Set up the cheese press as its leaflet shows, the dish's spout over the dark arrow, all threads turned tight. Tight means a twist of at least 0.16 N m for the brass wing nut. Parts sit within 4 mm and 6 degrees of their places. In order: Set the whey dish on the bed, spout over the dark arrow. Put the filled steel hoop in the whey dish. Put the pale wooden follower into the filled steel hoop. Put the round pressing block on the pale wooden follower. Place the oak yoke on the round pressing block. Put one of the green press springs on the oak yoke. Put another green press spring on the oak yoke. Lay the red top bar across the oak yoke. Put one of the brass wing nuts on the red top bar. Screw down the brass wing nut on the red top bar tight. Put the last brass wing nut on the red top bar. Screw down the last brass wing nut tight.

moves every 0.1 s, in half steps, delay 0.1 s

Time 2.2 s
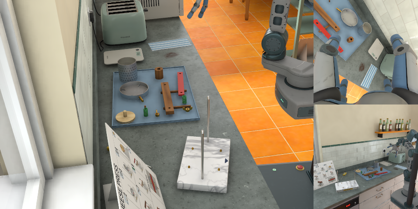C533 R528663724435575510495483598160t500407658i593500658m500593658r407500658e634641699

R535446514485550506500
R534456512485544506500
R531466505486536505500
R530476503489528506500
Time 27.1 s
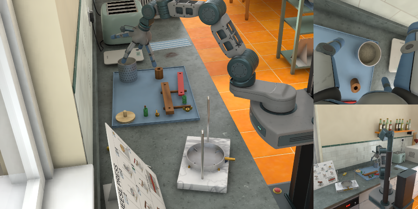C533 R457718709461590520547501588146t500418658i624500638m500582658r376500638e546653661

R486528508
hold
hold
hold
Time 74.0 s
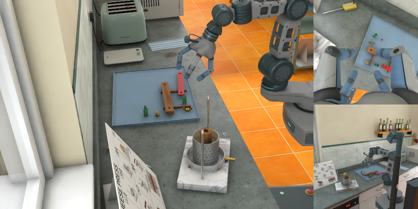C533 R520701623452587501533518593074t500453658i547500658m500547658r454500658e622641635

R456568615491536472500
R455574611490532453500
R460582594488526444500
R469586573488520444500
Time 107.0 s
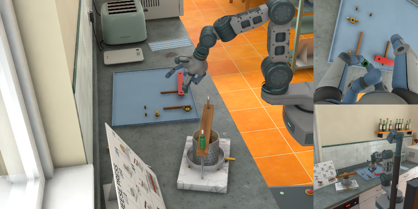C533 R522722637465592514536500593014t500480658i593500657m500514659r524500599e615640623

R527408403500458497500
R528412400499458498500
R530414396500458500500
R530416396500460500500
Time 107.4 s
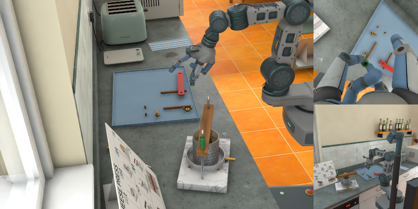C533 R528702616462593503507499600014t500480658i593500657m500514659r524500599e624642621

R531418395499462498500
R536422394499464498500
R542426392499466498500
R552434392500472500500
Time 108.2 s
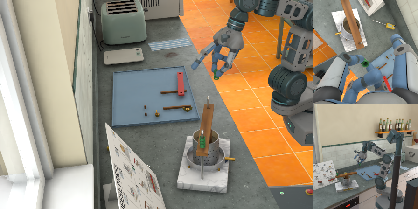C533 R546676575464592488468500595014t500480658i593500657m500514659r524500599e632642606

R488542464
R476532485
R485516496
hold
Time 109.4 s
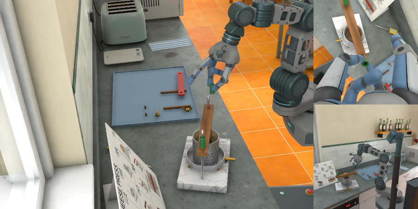C533 R537685566464593488467499594014t500480658i593500657m500514659r524500599e623641604

R494544502
R500548500
R500548500
R500546500
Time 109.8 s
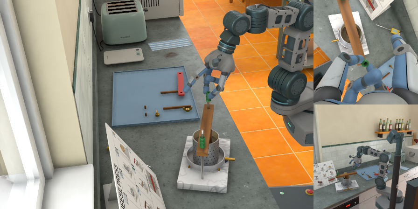C533 R536695566465593488466499594014t500480658i593500657m500514659r524500599e623641606

R500536500
R500524500
R501512502
R501504502
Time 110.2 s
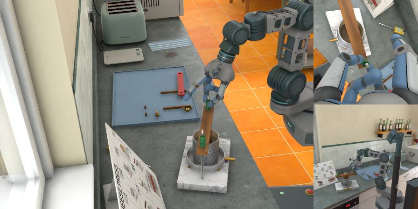C533 R536701566465593488466499594014t500480658i593500657m500514659r524500599e623641606

hold
hold
Rt500489499m500507500
Rt500491497
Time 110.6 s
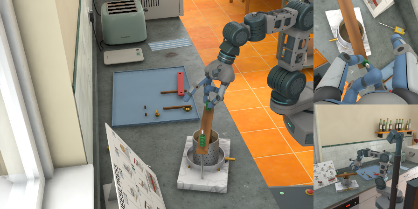C533 R536702566464593488466499594016t500479658i593500657m500514659r524500599e623641606

Rt500491497
Rt500495500m500507500
R500500500t500500502m500507500
Rt500502502m500507499
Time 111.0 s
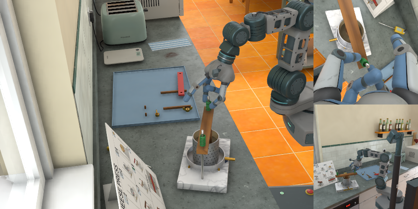C533 R536702566465593488466499594034t500470657i593500657m500523659r524500599e623641606

Rt500504501m500506499
Rm500503499
hold
hold
R511474504t500490500i488500500m500508499r465500548
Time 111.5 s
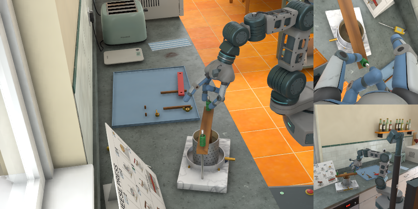C533 R536702566465593488466499594035t500474658i593500657m500528658r524500599e623641606

R518446514501502502500r440500559
R515430544498508504500i489500500
R500436574496516505500i490500499m500503500
R476464605497526502500i489500500
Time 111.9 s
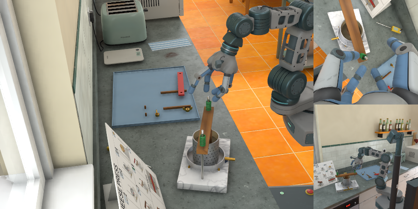C533 R538691571462592489470499595052t500464658i581500658m500535657r473500655e628642609

R459496620496532501500i489500500
R454520623495534504500i489500500
R457528627495534504500i489500500
R464530626495532506500i489500500
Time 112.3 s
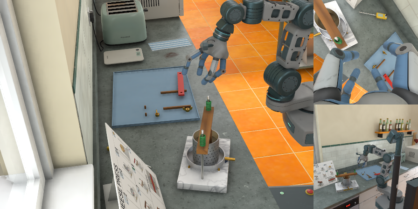C533 R530690597458591495492502600053t500464658i568500658m500536657r464500657e627642615

R467534627496532508500i489500500
R474536629494534509500i489500500
R480536627496534511500i488500500
R485536628495534514500i488500500
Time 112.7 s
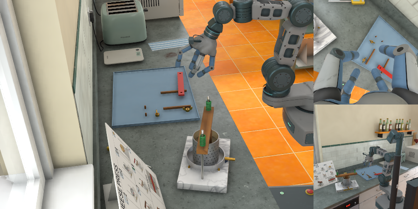C533 R523698624453588502516507598053t500464658i555500658m500536657r464500657e626642621

R494538629495534514500i488500500
R504538629496534511500i487500500
R508538628495536506500t500502499i498500499m500498499r503500499
R511540626492536496500t500505498i496500498m500493498r507500498
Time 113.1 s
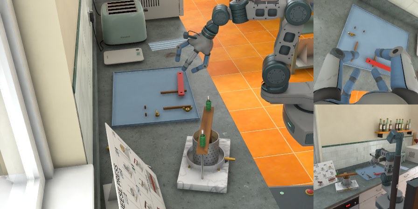C533 R522706651448585511539513591053t500464658i541500658m500536657r464500657e624641625

R513542625487534482500t500500499i495500500m500501500r499500500
R512546620478532464500t500498501m500502501r498500501
R510552612472528449500
R507564590470522443500t500499501
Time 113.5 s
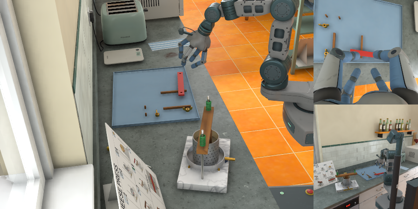C533 R525715677467594510562513577051t500464657i537500658m500535657r465500657e606641640

R506572565472516446500
R502568533481510464500
R501558512492504486500
R502532499
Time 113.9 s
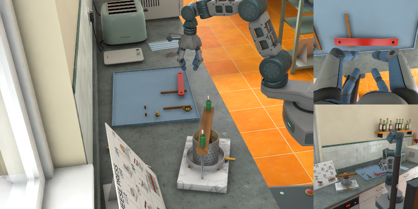C533 R527729688499600495573504568052t500464658i536500658m500536657r464500658e588649655

R502510499500500500500
hold
hold
hold
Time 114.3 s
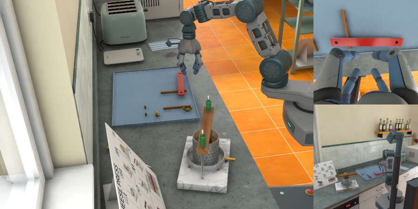C533 R527732688500600495573504568052t500464658i536500658m500536657r464500658e587649655

R486508501
R470520503
R457528502
R453534500
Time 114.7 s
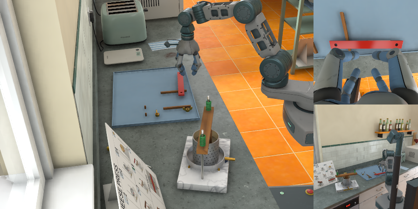C533 R525734689500600495573504568052t500464658i536500658m500536657r464500658e585651656

R462542499
R474548499501500502500
R487542500
R497530500
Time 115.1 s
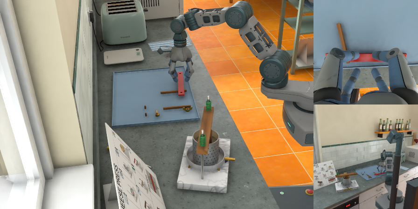C533 R516744689500600495573504568052t500464658i536500658m500536657r464500658e576658659

R500516500
hold
hold
hold
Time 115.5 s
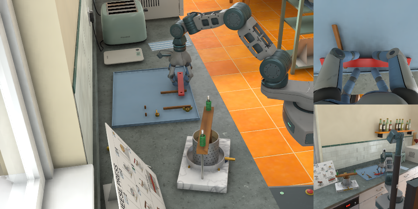C533 R516747689499600495573504568052t500464658i536500658m500536657r464500658e576658659

Rt500512500i488500500m500488500r512500500
Rt500507498i489500497m500490497r511500497
Rt500504500i496500500m500496500r504500500
Rt500503500i497500500m500499500r502500500
Rt500506499i492500498m500492498r508500498
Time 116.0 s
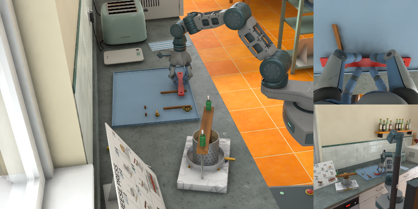C533 R516747689499600495573504568037t500471657i527500657m500528657r472500657e576658659

Rt500507497i490500496m500490496r510500496
Rt500507497i489500496m500489496r511500496
Rt500507498i489500496m500489496r511500496
Rt500507497i488500495m500488495r512500495
Rt500508497i487500494m500487495r513500494
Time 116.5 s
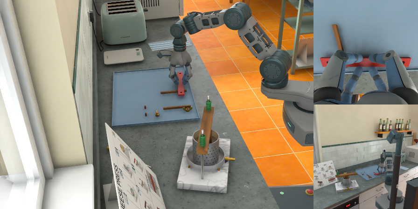C533 R516746689499600495573504568031t500475656i525500657m500525656r475500657e576658659

Rt500509496i485500493m500486494r515500493
Rt500510496i484500493m500485493r516500493
Ri483500492m500483492r517500492
Rt500511495i482500491m500482492r518500491
Rt500512495i481500491m500481491r519500491
Rt500513494i480500490m500480490r520500490
Rt500514494i478500489m500479490r522500489
Rt500514493i477500488m500478488r523500488
Rt500515493i476500488m500477488r524500488
R500498500t500516492i475500487m500475487r525500487
R500474497500498500500t500517492i474500486m500474486r526500486
R501442492500494500500i473500485r527500485
R506414468503480500500t500518491i472500484m500472485r528500484
R512402442504464499500
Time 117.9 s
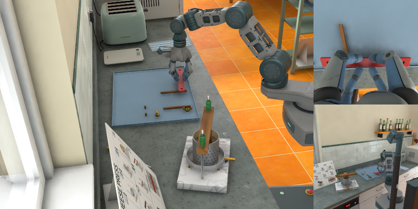C533 R517736686500600496568503573031t500475656i525500657m500525656r475500657e579654656

R517408413504448499500
R521420395504438499500
R524432385504434499500
R526438381502432499500
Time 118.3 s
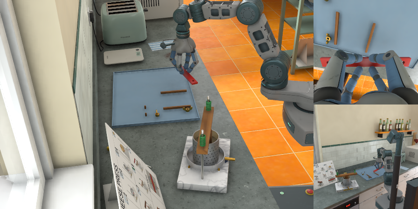C533 R521719666500600499533500594030t500475656i525500657m500525657r475500657e589646642

R527444378502428499500e547478453
R526446377502428499500
R524448378499428498500
R523448376499428498500
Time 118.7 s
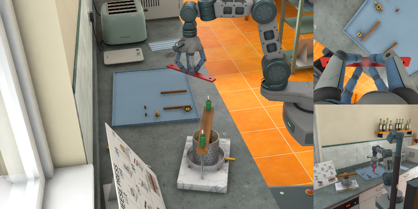C533 R526708640500600501481499598030t500475656i525500657m500525657r475500657e598642633

R523450376499428498500
R523448376499428498500
R522448375499426498500
R520450376500426500500
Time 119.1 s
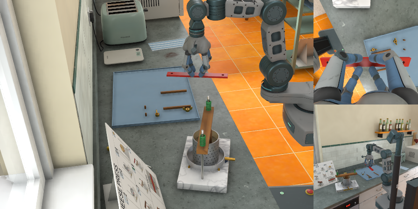C533 R531697614501600500434500575030t500475656i525500657m500525657r475500657e601641625

R518452377500426500500
R519454374500426500500
R518456373499426498500
R517456375499426498500
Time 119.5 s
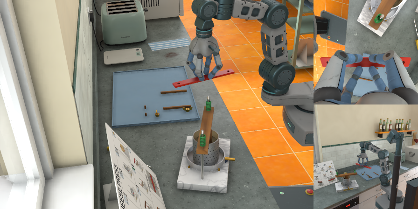C533 R535687588500600501405500530030t500475656i525500657m500525657r475500657e598642615

R516460374498424501500
R512466372498424501500
R506474371500424500500
R498488372500428500500
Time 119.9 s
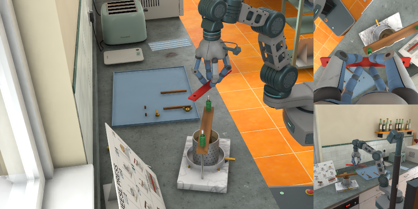C533 R538679561500600501403500475030t500475656i525500657m500525657r475500657e590646598

R480514385500442500500
R464536405500460500500
R459544438498478501500
R467538465e482526466
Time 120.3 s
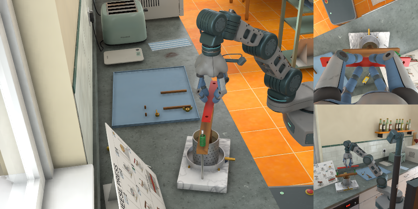C533 R532685540500600501416501445030t500475656i525500657m500525657r475500657e580658579

R480518490498500501500e494508485
Re499500496
hold
hold
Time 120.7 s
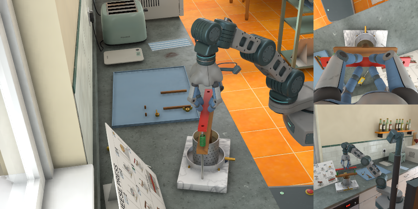C533 R530688539500600500417500445030t500475656i525500657m500525657r475500657e579659577

hold
R500502500
R501506502
R502508503
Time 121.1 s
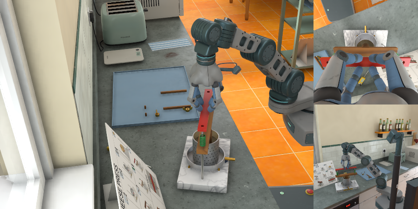C533 R530689539500600500416500445030t500475656i525500657m500525657r475500657e580658578

R501508502e519486506
R498510501e517488503
R502510499e511492504
R500508503
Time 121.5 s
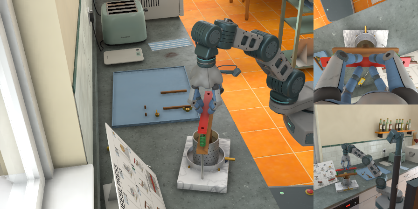C533 R530691539500600500417500445030t500475656i525500657m500525657r475500657e583655579

R500508503
R500510500
R500510500
R500510500
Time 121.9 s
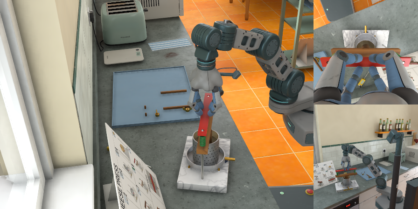C533 R530693539500600500416500445030t500475656i525500657m500525657r475500657e583655580

R502508499
R503508500
R501508502
R498508501
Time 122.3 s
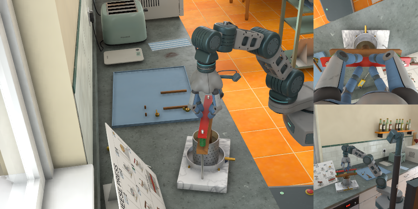C533 R530695539500600500416500445030t500475656i525500657m500525657r475500657e584654581

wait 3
Rt500515492i475500486m500476486r525500486
Rt500504497i490500494m500490494r510500494
Rt500490501i508500500m500508500r492500500
Rt500485501i515500501m500515501r485500501
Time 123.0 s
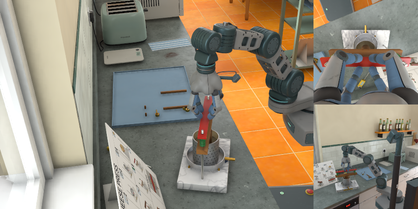C533 R530696539500600500416500445032t500474656i525500656m500525656r475500656e584654581

R501500502t500484502i517500502m500517502r483500502
Rt500492501i511500501m500511501r489500501
Rt500498500i504500500m500504500r496500500
hold
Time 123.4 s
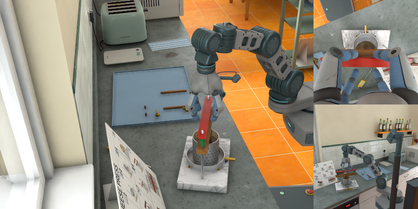C533 R530696539500600500416500445060t500460657i540500657m500540657r460500657e584653581

Rt500501500m500499500
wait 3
Re510496493
Re515494486
Re515496484
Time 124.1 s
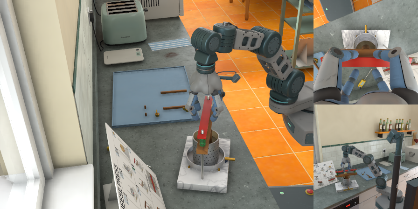C533 R530696539500600500416500445060t500461657i540500657m500539657r460500657e586653579

Re514498485
R500484503498502504500t500502500i497500500m500498500r502500500
R499456506496502508500t500507498i490500498m500490498r510500498
R495442516489506518500t500503499i496500499m500496499r503500499
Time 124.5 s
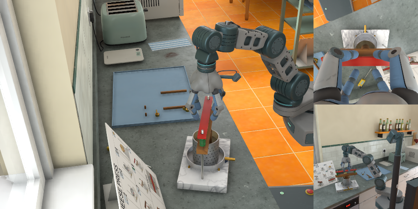C533 R530692539497600498416497446055t500463657i537500657m500537657r463500657e588652578

R491446532479512533500t500507498i490500497m500489497r511500497
R491454544472516543500t500497501i504500501m500504501r497500501
R488462561465524551500
R478470581462532553500i506500502r494500502
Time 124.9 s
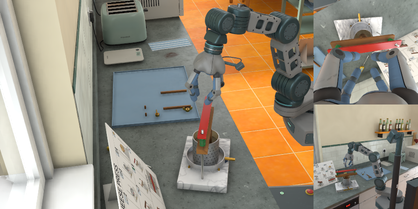C533 R526682547468593482416463460051t500464657i535500656m500534656r466500656e608641592

R471484609463540545500m500503501
R470502624469546533500
R473528625476548515500
R479548620481548501500
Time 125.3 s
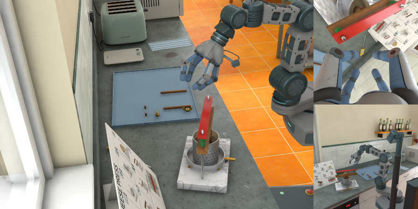C533 R520682571440577478421438497056t500463657i537500657m500537657r463500657e627641605

R484562619484548492500
R488570616486546488500
R496574612488544487500
R502576608488542484500
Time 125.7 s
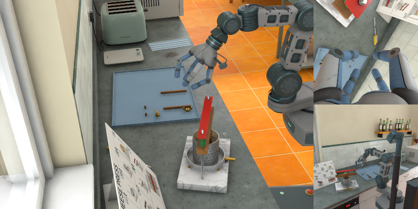C533 R517696596440579489422445531056t500462657i537500657m500537657r463500657e628642608

R506578605491542477500
R506582605493540468500
R504584596494538452500
R504584586493534440500
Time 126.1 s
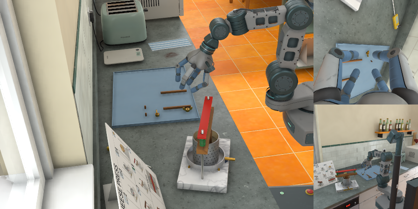C533 R519714618459591499424466556056t500462657i537500657m500537657r463500657e616640611

R501584569495528436500
R500584550496520441500
R499574528499512461500
R501558512501504484500
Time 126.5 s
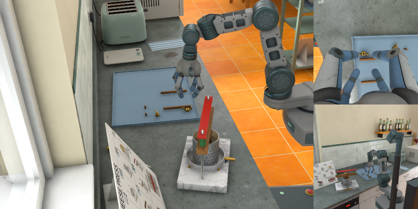C533 R520731629498600500427499569056t500462657i537500657m500537657r463500657e590644619

R503530500500500497500
R502510499
hold
hold
